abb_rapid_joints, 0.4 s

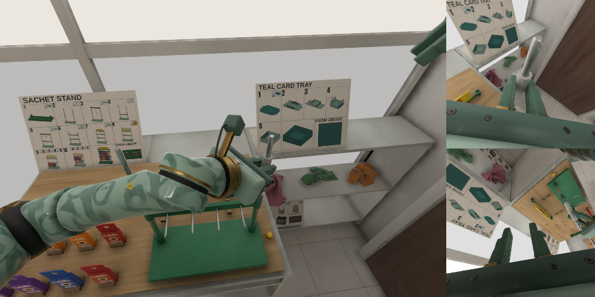R joints 115 69 -74 86 -120 132 -81, 444 -405 514, 28 31 -91, -84 53 -8, 30. L joints 61 14 -73 123 48 -76 64, 390 -134 316, 48 -74 -46, -84 -54 -1, 17. Torso joints 445. Base. Head -7 42. Camera 117 -11 629, 73 -9 -68, -12 -99 0
T_ROB_R: MoveAbsJ [115.4,69.0,-73.9,86.3,-120.1,132.4,-81.2], vmax, fine, tool0;
T_ROB_R: g_MoveTo 29.8;
T_ROB_L: MoveAbsJ [61.4,14.3,-72.6,122.9,47.8,-76.2,63.6], vmax, fine, tool0;
T_ROB_L: g_MoveTo 16.7;
Set_torso [445.0];
Set_base [0.0,0.0,0.0];
Set_head [-7.2,42.5];

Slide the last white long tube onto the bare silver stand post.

T_ROB_L: MoveAbsJ [56.3,15.6,-75.1,121.1,40.6,-70.7,60.7], vmax, fine, tool0;
T_ROB_L: g_MoveTo 32.7;
Set_base [0.2,0.0,0.0];
